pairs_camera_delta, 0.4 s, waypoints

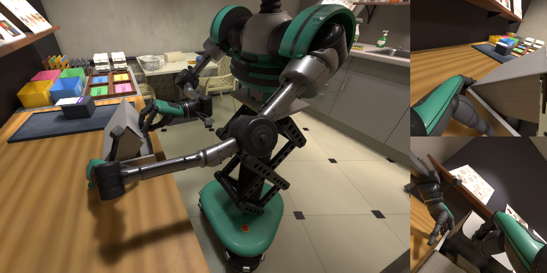R -195 -25 610, -76 64 11, -52 -50 -69, 0, tips 13 40 124, 22 48 125, 4 49 125, -13 51 122, -28 53 109. L -271 96 590, 11 16 98, 99 9 -13, 96, tips 15 12 123, 21 -106 124, 4 -106 125, -13 -107 122, -28 -104 102. Base. Camera 1291, 0 -82 -57

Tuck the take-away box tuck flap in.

R: position x=+23 y=-29 z=-10 rotation rx=+3.6 ry=+4.9 rz=-7.3 thumb thumb_x=+1 thumb_y=+5 thumb_z=-1 index index_x=+0 index_y=+0 index_z=-1 middle middle_x=+0 middle_y=-1 middle_z=+0 ring ring_x=+0 ring_y=-2 ring_z=+0 little little_x=+0 little_y=-1 little_z=+0 | L: position x=+0 y=+0 z=+0 rotation rx=+0.0 ry=+0.1 rz=+0.1 thumb thumb_x=+0 thumb_y=+0 thumb_z=+0 index index_x=+0 index_y=+3 index_z=+1 ring ring_x=+0 ring_y=+0 ring_z=+0 little little_x=+0 little_y=+0 little_z=+0 | base forward=+0 left=+0 turn_left=+0.0
